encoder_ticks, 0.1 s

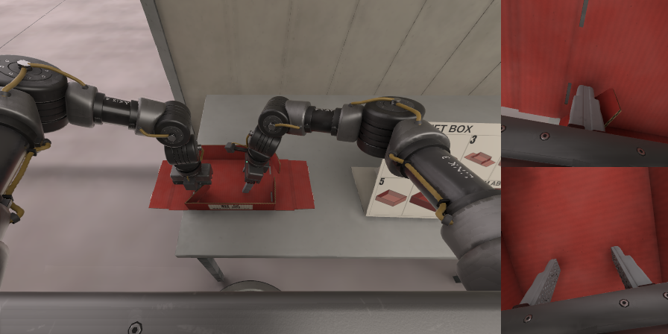R joints 74 7 -97 79 -64 -9 69, 511 14 817, 0 26 -97, 100 0 0, 72. L joints 88 21 -118 104 -62 -8 -10, 467 170 823, 0 0 -100, -1 -100 0, 0. Torso joints 762. Base. Head 0 55. Camera 120 0 1448, 58 0 -82, 0 -100 0
2893,2126,950,2952,1318,1948,2838,72,3046,2291,706,3226,1338,1952,1937,0,762,0,0,2048,2047,2673

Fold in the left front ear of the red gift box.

2885,2124,944,2943,1325,1945,2831,72,3037,2254,718,3252,1323,1934,1997,0,762,0,0,2048,2047,2673
